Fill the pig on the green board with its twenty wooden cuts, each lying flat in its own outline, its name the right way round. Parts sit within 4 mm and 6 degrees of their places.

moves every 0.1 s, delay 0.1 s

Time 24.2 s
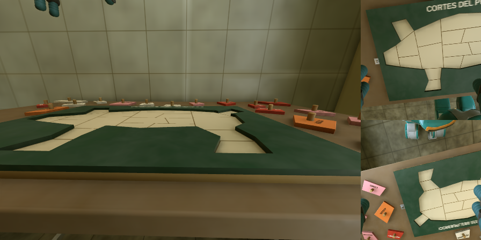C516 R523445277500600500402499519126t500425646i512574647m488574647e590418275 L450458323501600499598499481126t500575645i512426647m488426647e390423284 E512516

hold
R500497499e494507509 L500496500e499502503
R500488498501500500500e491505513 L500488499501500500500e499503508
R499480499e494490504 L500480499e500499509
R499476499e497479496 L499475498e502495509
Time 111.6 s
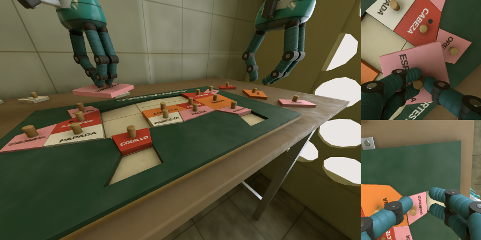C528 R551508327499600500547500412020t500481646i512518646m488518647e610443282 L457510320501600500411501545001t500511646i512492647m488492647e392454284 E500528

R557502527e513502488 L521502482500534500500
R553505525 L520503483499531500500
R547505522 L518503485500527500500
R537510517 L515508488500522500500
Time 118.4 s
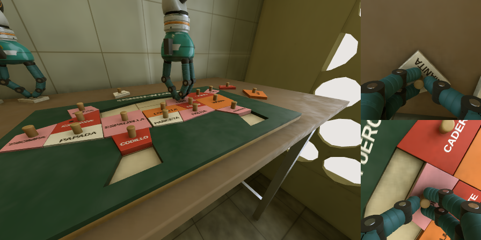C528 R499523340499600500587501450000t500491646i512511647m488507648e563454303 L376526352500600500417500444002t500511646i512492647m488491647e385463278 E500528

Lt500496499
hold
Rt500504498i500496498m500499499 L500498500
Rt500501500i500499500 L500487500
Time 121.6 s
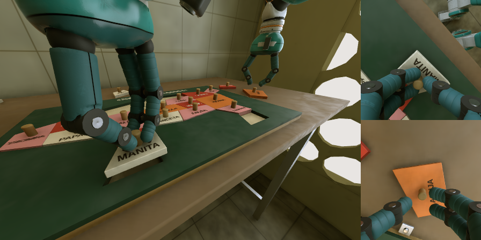C528 R572519369500600499586500450020t500480645i512518647m488518646e590456297 L487519280501600500471500404002t500510646i512492646m488491647e413456296 E500528

hold
R500505501t500504500i500496500m500496500 L497501500
R500511501i500495500 L495503500
R500512500t500504500i500495500m500496500 L496504500
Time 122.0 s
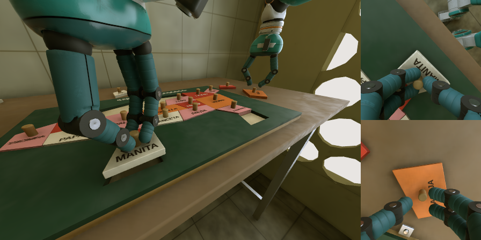C528 R572522369500600499586500449015t500483645i512516647m488516646e589458297 L486519280502600500471500404002t500510646i512492646m488491647e412456296 E500528

R500510500t500504500i500495500m500496500 L498504500
R500507500t500504500i500495500m500496500 L500505500
R500504500t500504500i500495500m500496500 L501507500
Rt500504500i500495500m500495500 L501507500
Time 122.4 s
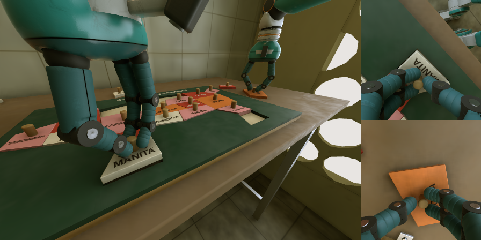C528 R572525369500600499586500450006t500487645i512510647m488511646e589459298 L485522280502600500471500404002t500510646i512492646m488491647e412458296 E500528

Rt500504500i500495500m500495500 L500506501
Rt500501500i500499500m500499500 L500503501
Rt500503498i500498498m500498498
hold
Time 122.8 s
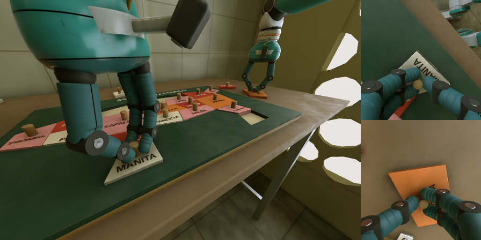C528 R572525369500600499586500450003t500489646i512508647m488510647e589459298 L485523280502600500471500404002t500510646i512492646m488491647e412459296 E500528

Rt500505498i500496498m500496498
R500498500i500496499m500496499 Lt500497498
R500487500 Lt500500499i500499500m500500499
R500475500 Lt500505499i500494500m500495499
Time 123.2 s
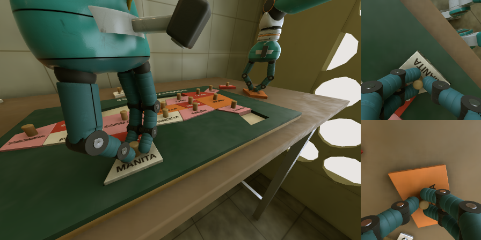C528 R572523369500600499586500449001t500490645i512507646m488510646e590458297 L485523280502600500471500404002t500510645i512492646m488491647e412459296 E500528

R500472500 Lt500508500i500491500m500492500
R500476500 Lt500508500i500491500m500492500
R500483500 L500501500
R500490500 L500498500
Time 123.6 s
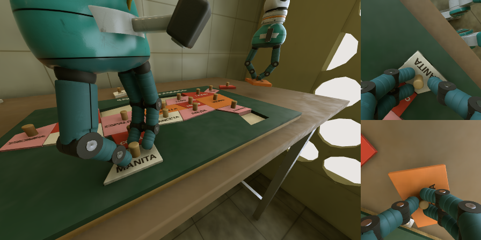C528 R572513369500600500586500450001t500490645i512507646m488510646e589454297 L485523280502600500471500404017t500518645i512484646m488484647e412459296 E500528

R500495500 L500487500i500499500
L500476500
L500474499500500501500e502478498
R500500500 L500478499500500502500e504481499
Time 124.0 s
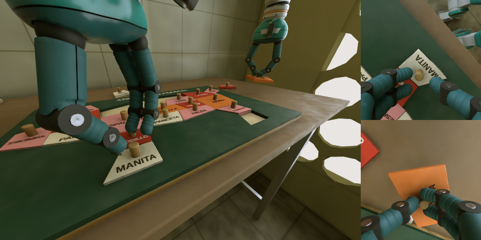C528 R572511369500600499586500450001t500490645i512507646m488510646e589453297 L485517280501600500471500404020t500519645i512482646m488482647e411456296 E500528

L501487500
hold
hold
hold
hold
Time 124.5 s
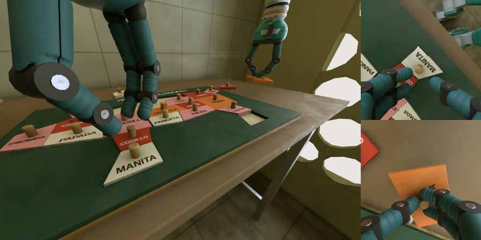C528 R572511369500600499586500450001t500490645i512507646m488510646e589453297 L486512280500600500471500404020t500519645i512482646m488482647e412451295 E500528

B503499505
B513498519
B525497537
Ri500498500m500495499 B533496549
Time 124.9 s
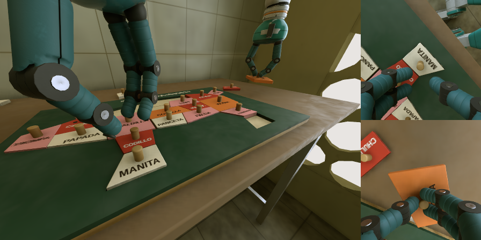C527 R572511369500600500586500449001t500490645i512507646m488510646e590453295 L485512280500600500471500404020t500519645i512482646m488482647e414451296 E500528

B534496550
B528496541
L499499498 B516497524
R500498497501500500500
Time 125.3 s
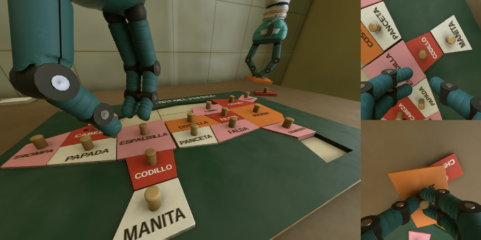C528 R572512369500600499586500450001t500490645i512507647m488509647e590453295 L485512280500600499471499404020t500519645i512482646m488482647e413451294 E500528

hold
hold
hold
hold
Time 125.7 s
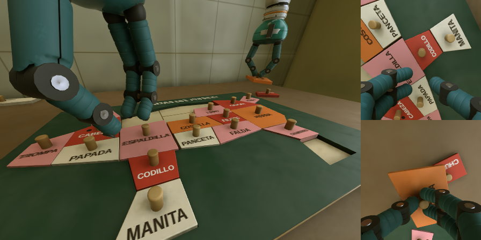C528 R572511369500600500586500450001t500490645i512507647m488509647e589453297 L485512280500600500471500404020t500519645i512482646m488482647e412451295 E500528

hold
hold
R494498496500502500500 L491499504500499500500
R487498492500503500500 L481498509500497500500
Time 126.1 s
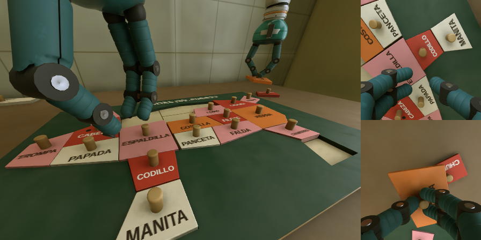C528 R571511369500600500586500449001t500490645i512507647m488509647e589453297 L485512280500600500471500404020t500519645i512482646m488482647e412451295 E500528

R479497488500505500500 L471497515500496500500
R472497483500507500500 L462497519500495500500
R466496479500508500500 L453497523500493500500
R462496477500509500500 L447496526500493500500
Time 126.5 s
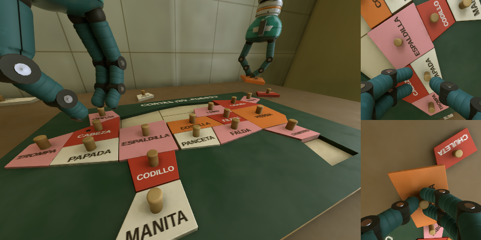C528 R561510363500600500581500442001t500490645i512507647m488509647e592451295 L471511287501600500478500402020t500519645i512482646m488482647e398450288 E500528

R460496477500510501500 L445496527500493501500
R461497476499510501500 L445497527500492501500
R461498476499510501500 L446498528500492501500e472492464
R461499477500510500500 L446499527500492501500
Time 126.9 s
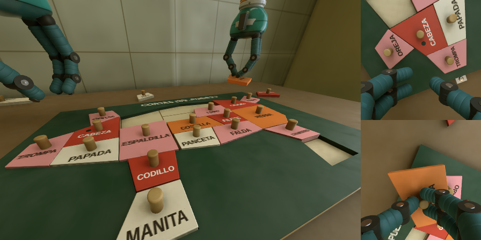C528 R544509352500600500572500430001t500490645i512507647m488509647e592448295 L447509299501600499490499400020t500519645i512482646m488482647e380449271 E500528

R461499477500510500500 L446499527501492500500
R461500476499510500500 L446500527501492500500
R460500476499510501500 L446500527500492501500
R461500476500510501500e481493505 L446500526500493501500
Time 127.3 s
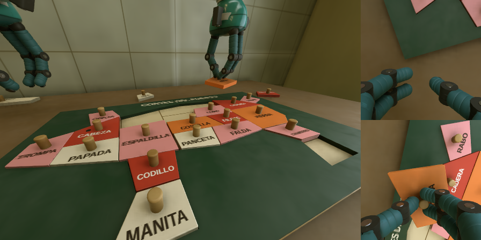C528 R526508341500600500560500420001t500490645i512507647m488509647e587447297 L423509311501600500502500400020t500519645i512482646m488482647e372447258 E500528

R461501476500510500500 L446500527500493500500
R461501476500510500500 L446501527500492500500
R461502477499510500500 L446503526500492501500
R461502477499510501500 L447503526501492501500
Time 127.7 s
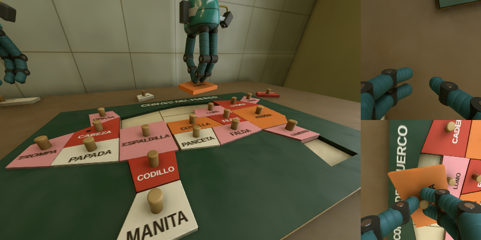C528 R509509331500600500547500412001t500490645i512507647m488509647e578445299 L399510323502600499514499401020t500519645i512482646m488482647e370448254 E500528

R461503476500510501500 L447503527501492501500
R462503476500510500500 L448503526500493501500e508505518
R464503478500509500500 L451504525500493500500
R468504481500508501500 L457505523500493500500
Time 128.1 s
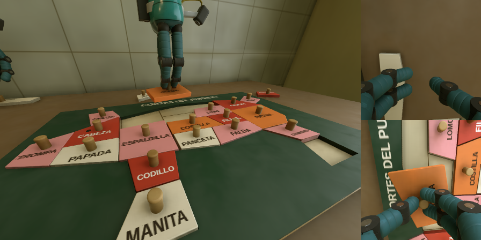C528 R492510320499600500533500406001t500490645i512507647m488509647e565444301 L375511335502600499525499403020t500519645i512482646m488482647e372450259 E500528

R475508485500506501500 L467510517500495501500
R482513489500504500500 L477515513501497501500
R489516494500503500500 L486519508501498501500
R495517497 L493519505
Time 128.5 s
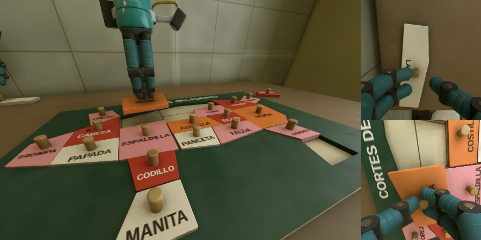C528 R482514314499600500525500403001t500490645i512507647m488509647e555445301 L362516342502600500532499405020t500519645i512482646m488482647e377455268 E500528

R498511499 L497512502
L500504501
hold
hold
R500501499500499500500 L500506499t500497500i500504500m500504500
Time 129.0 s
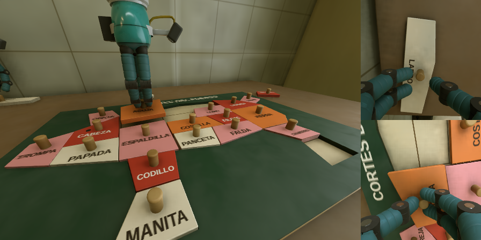C528 R481518314499600500525501403001t500490645i512507647m488509647e554448302 L360520342501600500532500405020t500519645i512482646m488482647e378458270 E500528

R500501498 L500511498t500496500i500505500m500505500
R500502498500499500500 L500512499m500505500
R500503499 L500510499t500496500i500505500m500505500
R501507500 L500507500t500496500i500505500m500505500
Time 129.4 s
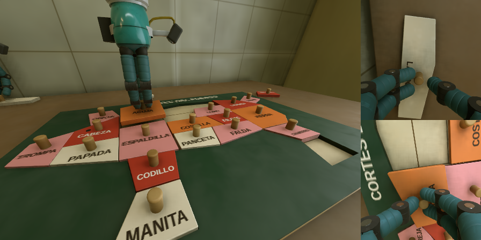C528 R481519313499600500526501403001t500490645i512507647m488509647e554448302 L360524342501600500532500405013t500516645i512486647m488486647e378460270 E500528

R500510500 Lt500496500i500505500m500505500
R497509499 L500501500t500496500i500505500m500505500
R496506499 Lt500496501i500505500m500505500
R497502499t500503500m500495498 Lt500501500i500501500m500501500
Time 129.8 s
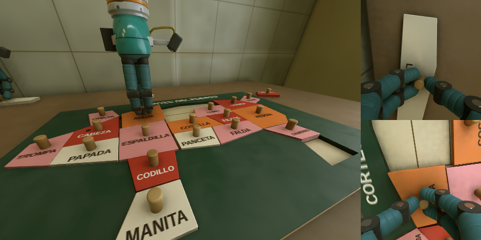C528 R481522313499600500526500403001t500489645i512507647m488509647e553450302 L360525342501600500532500405004t500512645i512491647m488490647e378460270 E500528

Lt500497498i500502498m500503498
hold
Lt500495498i500503499m500504498
Rm500497498 L500498500
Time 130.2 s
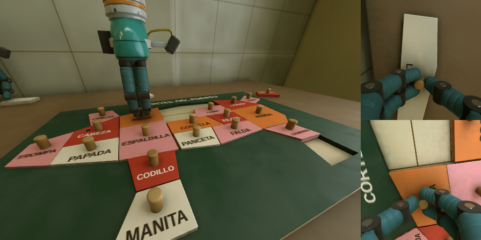C528 R480523313499600500526500403001t500489646i512507647m488509647e553450302 L360526342501600500532500405002t500512645i512492646m488492646e378460270 E500528

Rt500501500i500499500m500499500 L500487500
Rt500499500i500501500m500501500 L501475500
Rt500498500i500502500m500502500 L509472500500505500500
R500501500t500496500i500504500m500503500 L519475499500511500500
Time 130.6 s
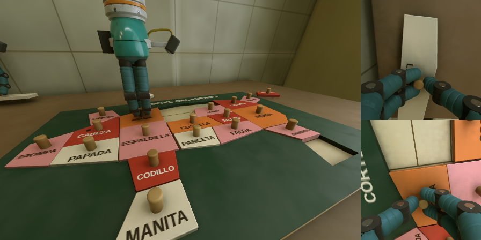C528 R480523313499600500526501403002t500489646i512507647m488510647e553450302 L360520342501600500532500405002t500511645i512492647m488492646e377458269 E500528

Rt500495500i500505500m500505500 L530481498500518500500e496487492
R500498500t500493500i500512500m500509500e499495499 L539486497500524500500e497488493
R500486500t500495499i500509499m500506499 L549491496500529500500e498492496
R501475501500499500500i500506500m500504500 L555494496500533500500e500495499
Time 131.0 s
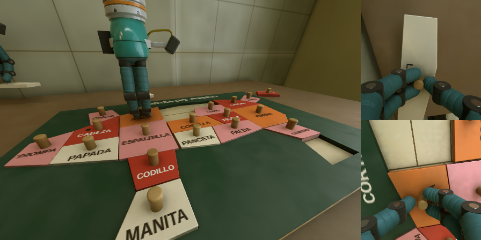C528 R480523313499600500526500403013t500483646i512512647m488514647e552450302 L373512341501600500507500400002t500511645i512492647m488492646e376453266 E500528

R509475504500495500500m500501500 L557498495499535500500e503498504
R518476509500491500500 L557497495500535499500
R529484515500485500500 L558497495500534499500
R539492519500480499500 L558498495500534500500
